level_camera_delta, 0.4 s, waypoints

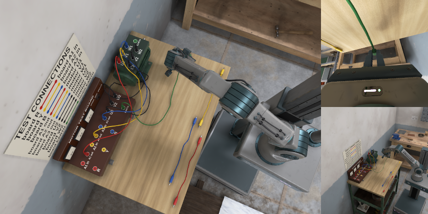R 159 1091 572, 38 79 48, -78 0 63, 11. Base. Camera 1171, 2 96 27, 100 -2 0

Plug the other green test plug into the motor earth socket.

R433435511468527533495 B500500500
